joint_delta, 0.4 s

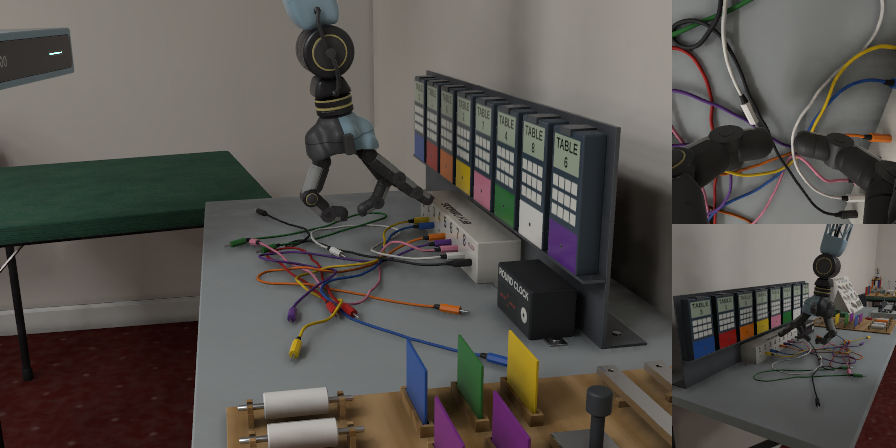R joints -1 51 6 114 -10 7 -2, 674 85 68, 14 8 -99, 95 28 16, 16, tips 0 -21 157, 30 119 162, 0 18 160, -30 122 160. Torso joints 628. Base. Camera 705 -1193 411, -5 96 -27, 100 4 -3

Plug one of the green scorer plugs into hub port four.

R340486411541589493807501t500500500i500506494m500500500r500503497 B500500500
